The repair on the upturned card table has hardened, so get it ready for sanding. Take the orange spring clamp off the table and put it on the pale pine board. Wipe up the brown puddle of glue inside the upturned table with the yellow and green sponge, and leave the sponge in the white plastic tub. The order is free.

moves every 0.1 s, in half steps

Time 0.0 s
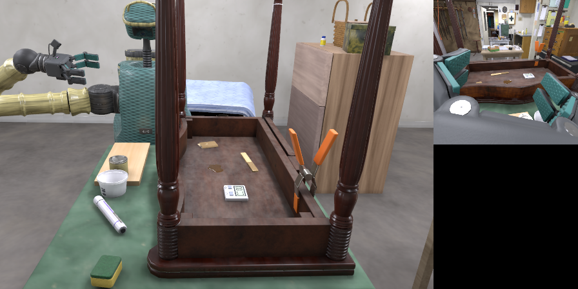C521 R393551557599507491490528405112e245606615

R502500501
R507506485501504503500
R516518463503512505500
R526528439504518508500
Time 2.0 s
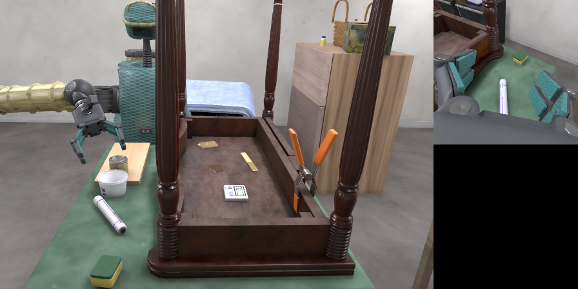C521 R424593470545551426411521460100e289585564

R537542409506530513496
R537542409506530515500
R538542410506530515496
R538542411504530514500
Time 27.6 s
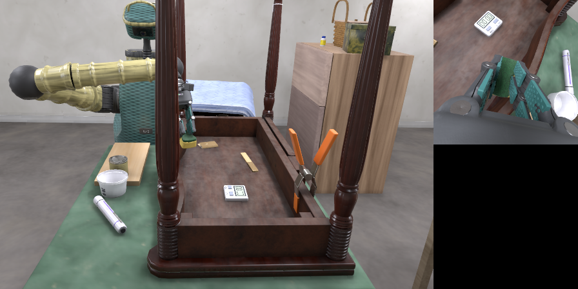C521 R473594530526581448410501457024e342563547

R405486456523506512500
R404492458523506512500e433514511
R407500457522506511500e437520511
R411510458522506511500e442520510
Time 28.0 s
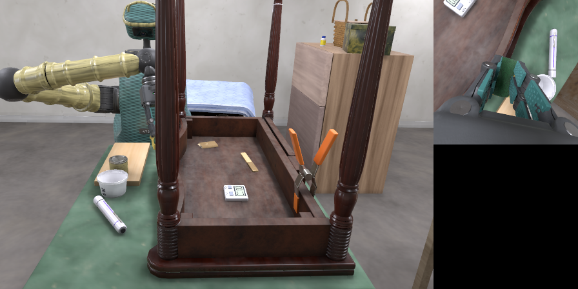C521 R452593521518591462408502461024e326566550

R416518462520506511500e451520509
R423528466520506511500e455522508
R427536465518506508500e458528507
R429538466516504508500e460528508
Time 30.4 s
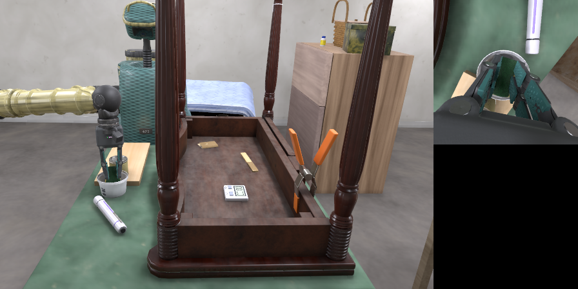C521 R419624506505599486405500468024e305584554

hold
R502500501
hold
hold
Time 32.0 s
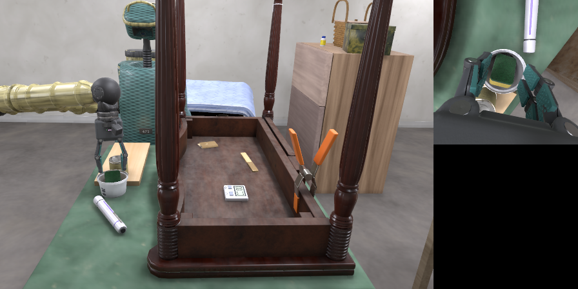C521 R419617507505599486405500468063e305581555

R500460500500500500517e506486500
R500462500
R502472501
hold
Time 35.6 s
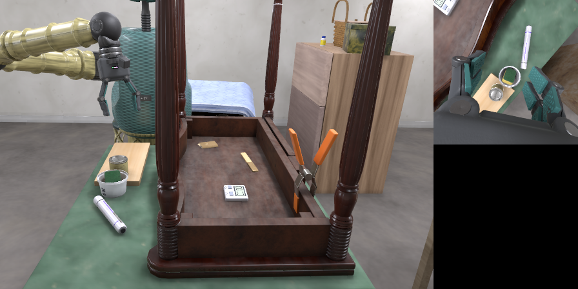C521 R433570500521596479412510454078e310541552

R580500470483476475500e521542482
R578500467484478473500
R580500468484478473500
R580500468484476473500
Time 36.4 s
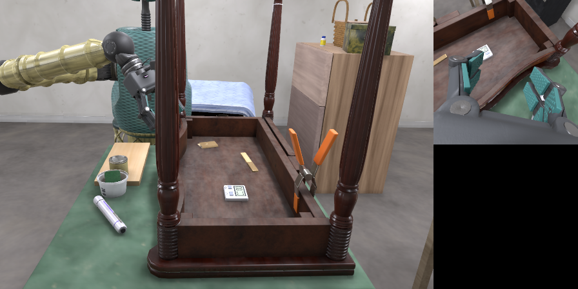C521 R467570485562574473440522423081e324559545

R578498467484478473500
R580500470484478473500
R580500470484478473500
R578498469484478473500
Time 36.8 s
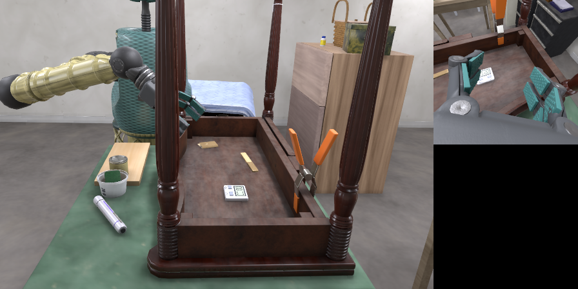C521 R484570478578558477458522412081e334569541

R578500469484476473503
R580500470484476473500
R580500470484478473500e583570498
R580498470484478472500e592572503
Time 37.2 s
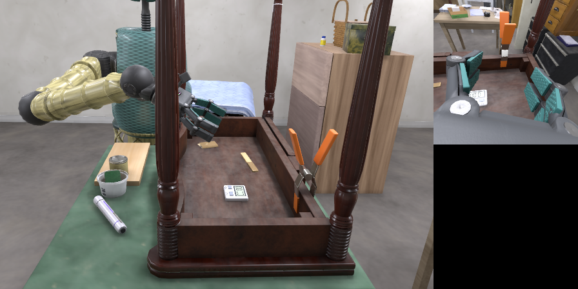C521 R501570471591540487479516404084e351582540

R580500470484478473500e601562506
R578500469484480473500
R578500473485482476500
R578506480487486481500
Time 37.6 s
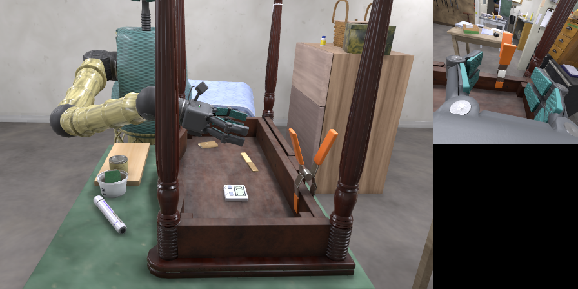C521 R518570464597523499497507400084e374593541

R578510486490490484500
R576516494495494490500
R571520501e566480509
R560516503e549474506
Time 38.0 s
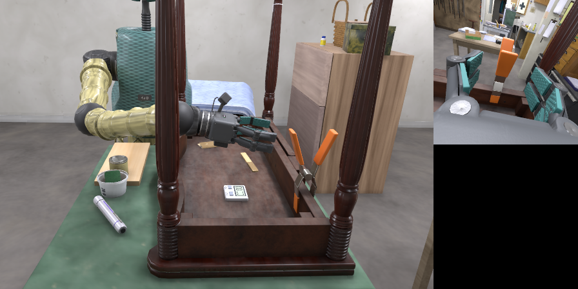C521 R534574462599517502502504400084e394592544

R546512502
R527508502
hold
hold
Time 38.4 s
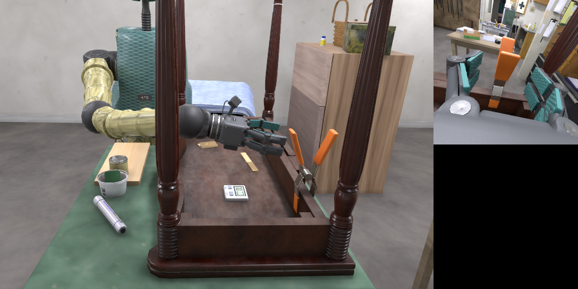C521 R539576462599517502501504400084e400590545

hold
hold
hold
R515504501500500500496
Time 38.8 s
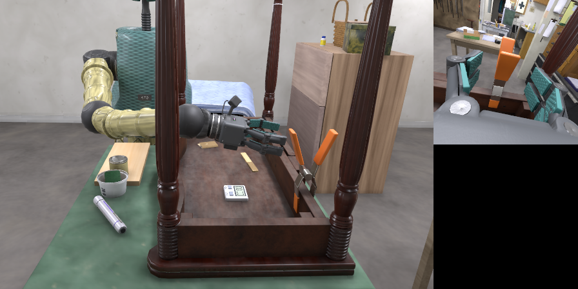C521 R539576462599517502501504400084e399590545

R531508502500500500484e531488508
R547514505498500499500e540482511
R549514504e546478513
R546514502
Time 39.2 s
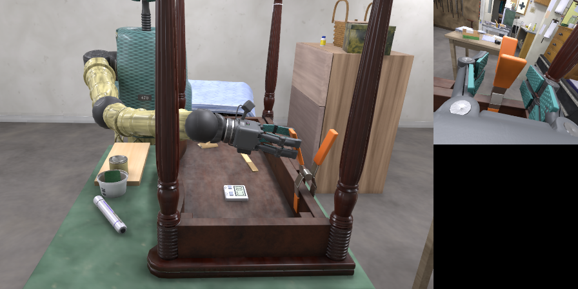C521 R549579463599516502501503400068e408587548

R540510501500502500500
R533506502
R522504503
R510502501
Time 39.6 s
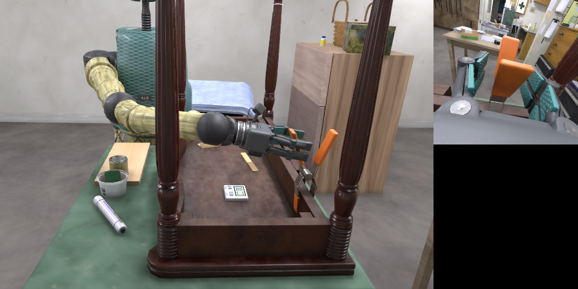C521 R555580463599516501501503400068e418583551

hold
hold
R502500501499500502460
R502500501499500502460
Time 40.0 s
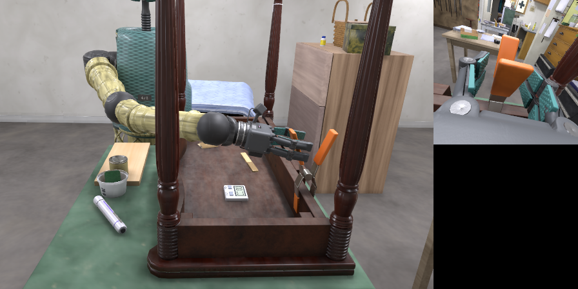C521 R555580463599517501501503400058e418583551

R499498502500500500460
R497498501500500500460
R499500502500500500490
R499500502502500501490
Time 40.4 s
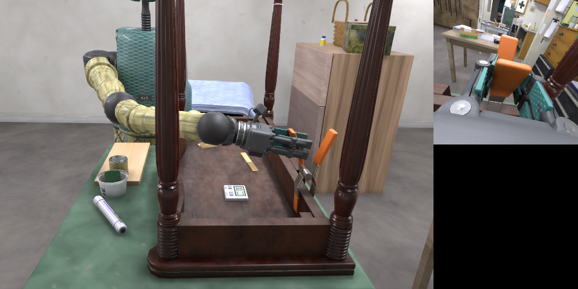C521 R555580463599517501501502400037e418583551

R500498500502500501490
R500488500
R500476500e496482499
R499462502e497472495
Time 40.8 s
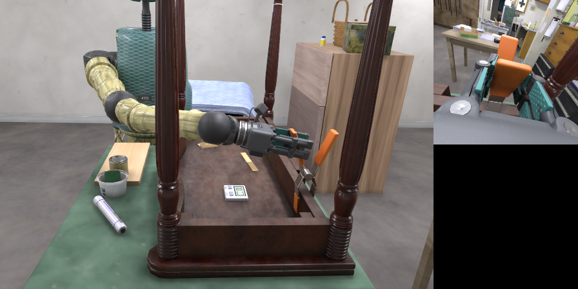C521 R556580462598518501501503400037e418582551

R497444503
R494434506
R493448502
R497456497
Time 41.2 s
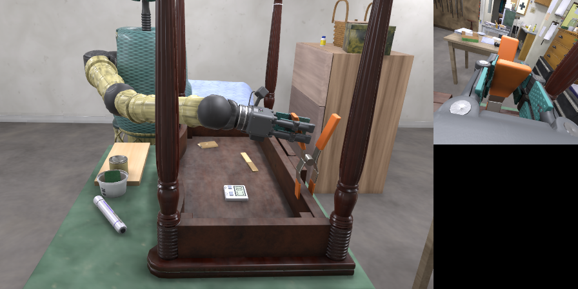C521 R555569463599517502502503400037e418575550

R499456497
R497448501
R497450503
R497466501
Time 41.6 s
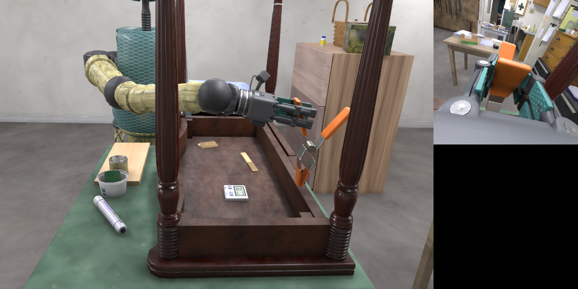C521 R555559463598518501500503400037e419570550

R497476497
R500488500
hold
hold
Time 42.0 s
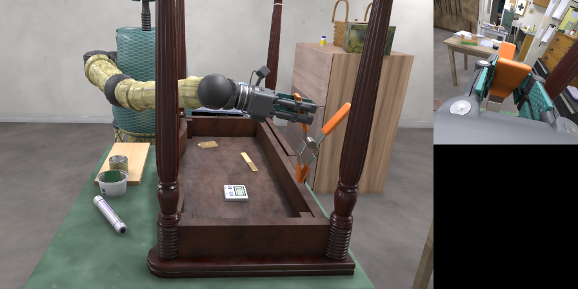C521 R555557463598517501501503400037e419567550

R499500502501500498500
R499498502
R497496503
R479496518495494503500
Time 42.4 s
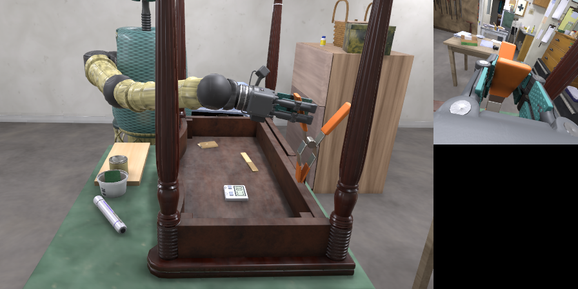C521 R554557464598517502501503400037e418568550

R458498537491488508500
R434498552488484511500
R421496567485478512500
R417496573485476514500
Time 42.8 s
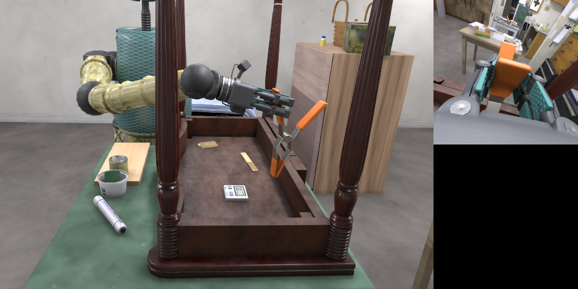C521 R540557476596527511513494401037e398573543

R419496574484474516500
R417496573484474516500
R417498573484474516500
R415498573484476516500
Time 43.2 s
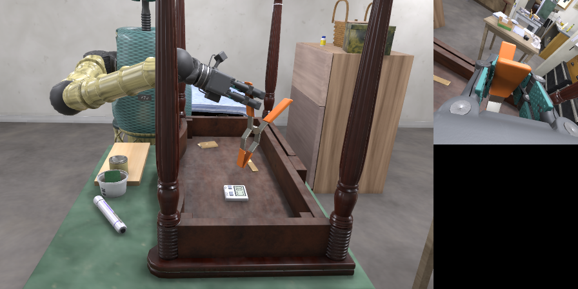C521 R523557493588541524532485406037e378572539

R415498571486476516500
R417502572486476516500
R417508572487478515500
R417512572487480513500
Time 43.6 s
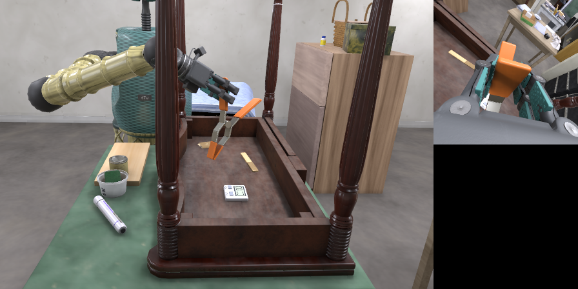C521 R505558509579553532548481414037e361570538

R415512571488482511500
R417514572490482511500
R417514572490482511500
R417514572490482511500
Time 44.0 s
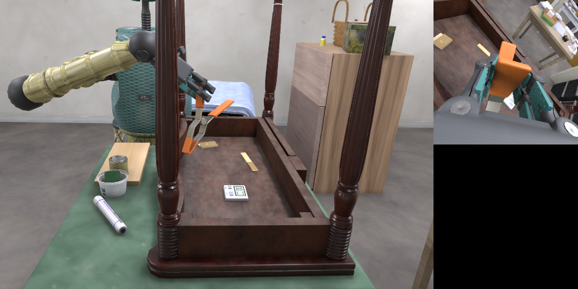C521 R487561525570562536559478422037e344570540

R417514572489482513500
R417514572489482513500
R418514570488482511500
R418514570488482511500
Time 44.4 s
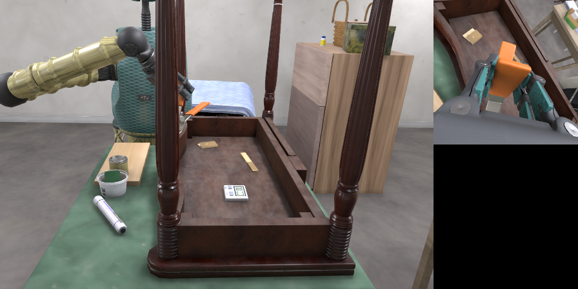C521 R470565541559571538570478432037e329568543

R415514571489482513500
R417514572489482513500
R420514570489482513500
R420518568489482513500
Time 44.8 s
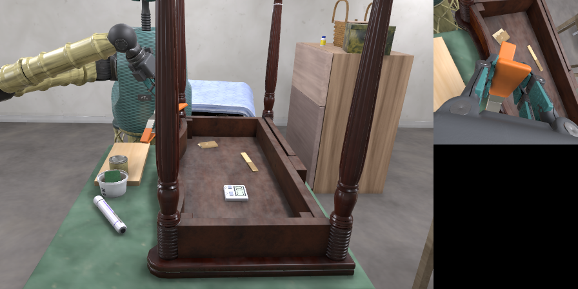C521 R452569557547579539580480444037e315566547

R422524565487482513500
R427534560487482513500e458498520
R433544556487480515500e465506516
R439552551486478516500
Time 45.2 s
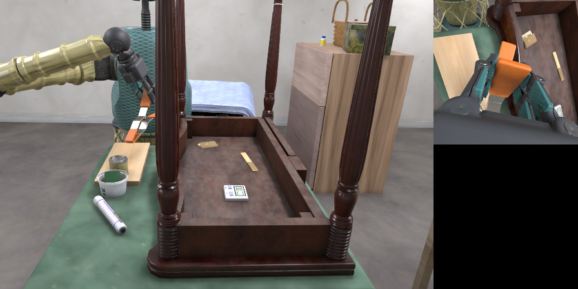C521 R437578571534587536589483457037e305565552

R441556550486478516500
R441558550486478516500
R441556550487480515500
R444558547487480515500e478508510
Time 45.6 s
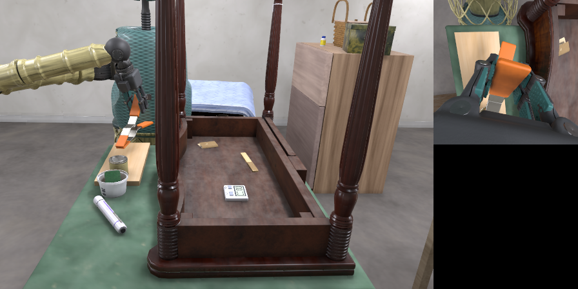C521 R424591582518593531596490473037e299566555

R448558544487480515500
R460556533490486511500
R472554522493490508500e489520507
R485548514e496526505
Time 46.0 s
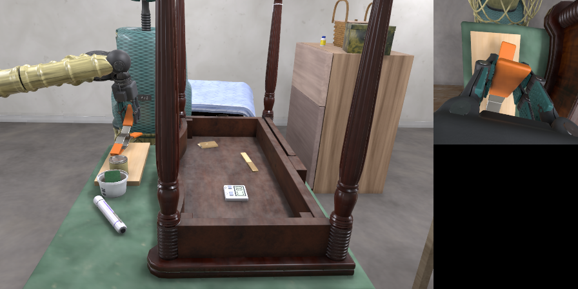C521 R416604589508596526599496484037e295570557

R496538505497498501500e501524503
R500520500
hold
hold
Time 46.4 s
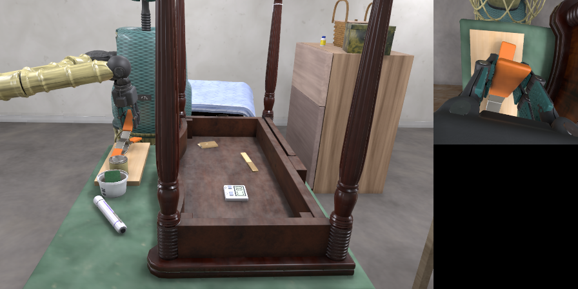C521 R416608589508596525599496484037e295574558

hold
R501506503499500502500
R501514504501500503500
R499518504504502501500
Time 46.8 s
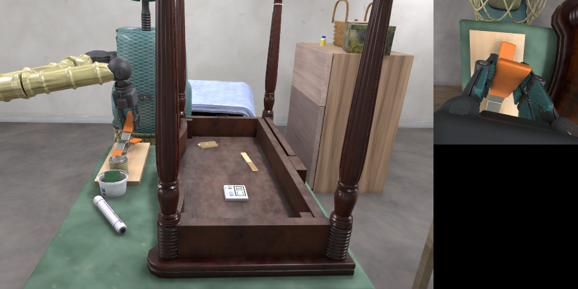C521 R416610590507596527599498484037e295574558

R499520504504502501500
R499518504
R499514502501502503500
R500508500
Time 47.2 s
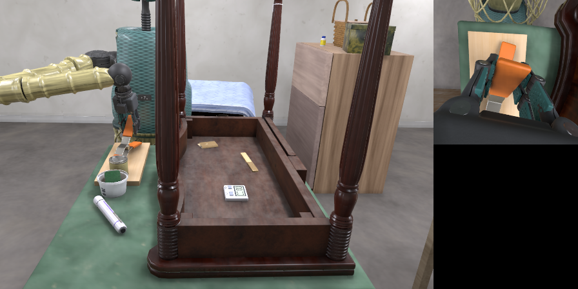C521 R415614590506596528598499482037e295577558

hold
hold
hold
R502500501503500499536
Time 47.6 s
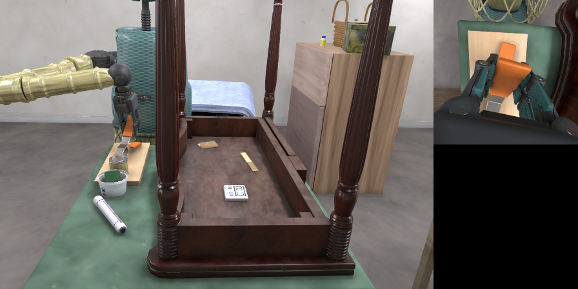C521 R415614590506596528598499482038e295577558

hold
R500500500502500501500
hold
hold
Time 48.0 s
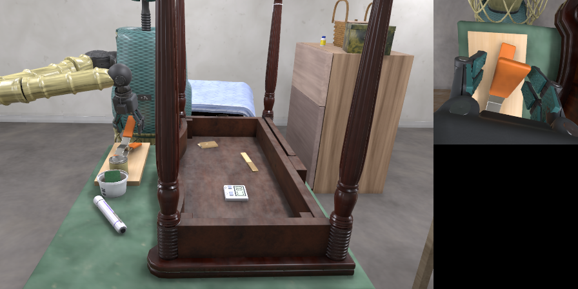C521 R415614590506595529598499482073e294577558

hold
R500492500
R501478498
R501464496e503480497
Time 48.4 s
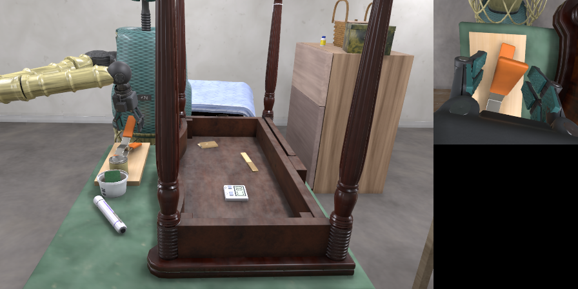C521 R415611590506595529598499482073e295576558

R500452494e503476497
R501442490500500500511e506468496
R504436487
R507432485500500500530
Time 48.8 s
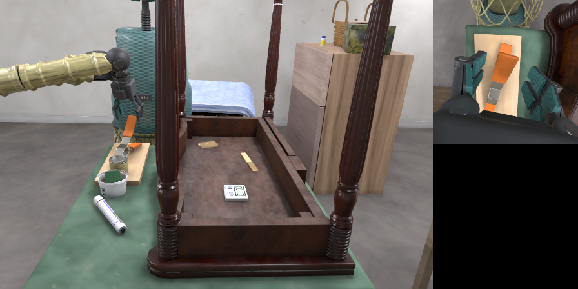C521 R416598587506596529598499482073e295569557

R509428484
R509434486502500501539e520466492
R508444488e515476492
R505464491e508482496
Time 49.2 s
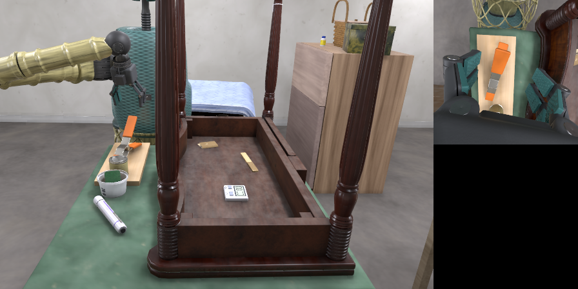C521 R417584584506595529598499482099e298560556

Re504490499
hold
hold
hold
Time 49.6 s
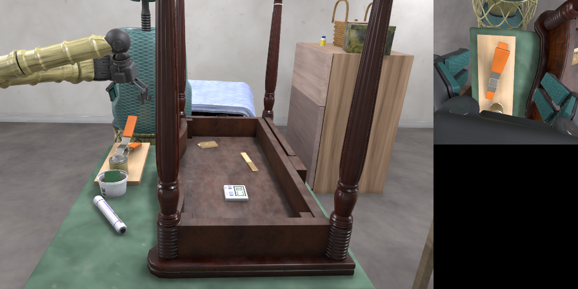C521 R417584584506595530598499482112e299559556

hold
hold
hold
hold
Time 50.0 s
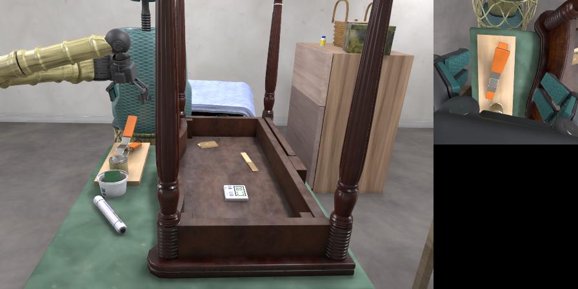C521 R417584584506595530598499482112e299559556

hold
hold
hold
R502498501
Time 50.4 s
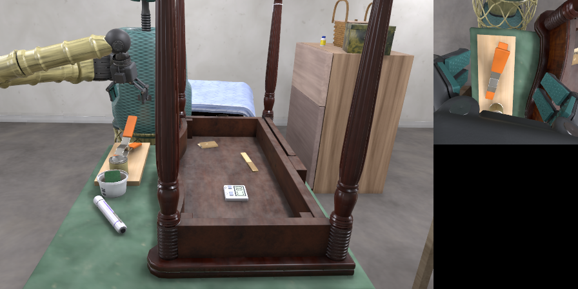C521 R417584584506595530598499482112e299559556

hold
hold
R500500500
hold
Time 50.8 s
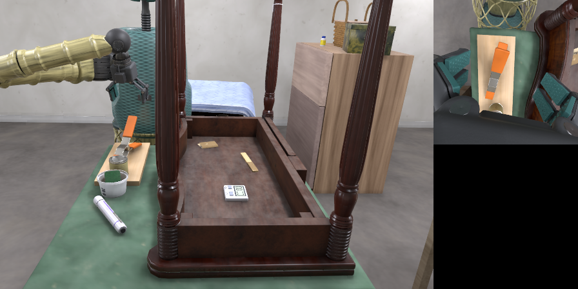C521 R417583584506595529598499482112e299559556

hold
hold
hold
hold
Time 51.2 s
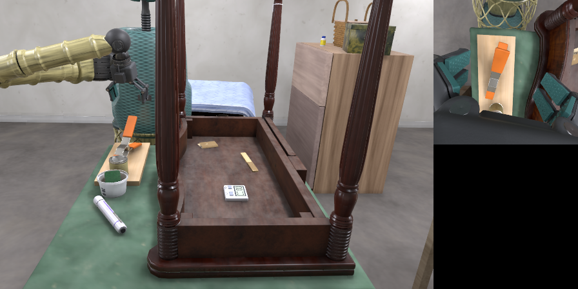C521 R417583584506595529598499482112e299559556

done
